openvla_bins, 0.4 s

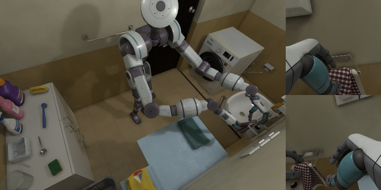R 710 204 1132, 72 32 62, 28 68 -67, 32, tips 21 32 153, 30 84 155, 6 85 155. L 903 209 1181, -22 92 32, -62 -39 68, 40, tips 21 -28 153, 30 -88 155, 6 -89 154. Base. Camera 2055, 6 -57 -82

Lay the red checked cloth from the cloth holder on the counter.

128 128 128 128 128 128 70 128 128 128 128 128 128 128 128 128 128 129 128 128 128 128 73 128 124 128 128 132 128 128 131 128 128 128 128
